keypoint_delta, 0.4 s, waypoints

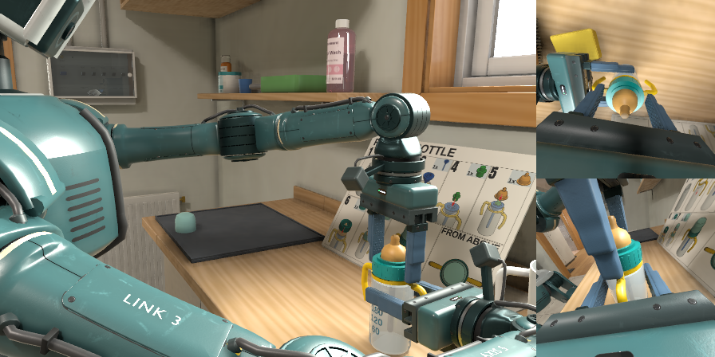R 180 279 573, -50 9 86, 86 -1 50, 59. L 180 236 573, 1 100 -1, -36 1 93, 72. Base. Camera 1244, 0 19 98, 100 0 0

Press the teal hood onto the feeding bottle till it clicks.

R500500500510501507488501494 L500466500 B500500500
